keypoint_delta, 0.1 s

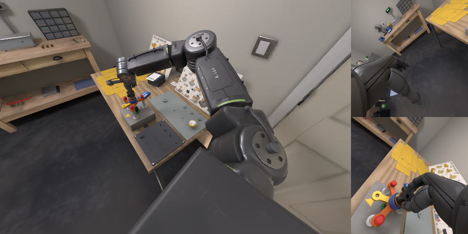R -247 398 529, -1 100 0, -40 0 92, 24, tips 11 20 104, 19 56 105, 5 58 105, -9 36 47, -18 35 43. L -468 253 71, 0 100 0, 74 0 -67, 81, tips 13 10 103, 18 -89 104, 3 -90 105, -11 -90 102, -24 -88 86. Base. Head -48 49. Camera 594, 0 75 66, 100 0 0

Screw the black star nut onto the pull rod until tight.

R498501502499499493504500505t500499500i500501500m500501500r500500500l500500500 L500500500499501500499500500 B500500500 E500500
